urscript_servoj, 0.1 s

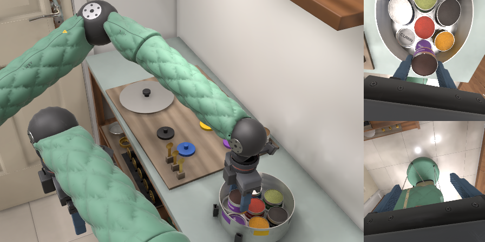R joints 130 45 -87 144 -48 86 -82, 348 -101 261, 0 0 -100, 0 -100 0, 110. L joints 117 12 -112 92 116 -74 64, 752 -135 114, 0 0 -100, -13 -99 0, 53. Torso joints 468. Base. Camera 283 -725 975, 35 69 -63, 89 -45 1
servoj([2.2751, 0.7802, -1.5131, 2.5076, -0.8342, 1.4987, -1.4280]) # right
rq_move(0) # right
servoj([2.0389, 0.2009, -1.9601, 1.6022, 2.0283, -1.2934, 1.1131]) # left
rq_move(133) # left
set_torso([0.468])
set_base([0.000, 0.000, 0.0000])

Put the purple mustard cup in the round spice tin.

servoj([2.0124, 0.1963, -1.9812, 1.6119, 2.0015, -1.2597, 1.1241]) # left
rq_move(156) # left
set_base([0.000, 0.000, 0.0001])
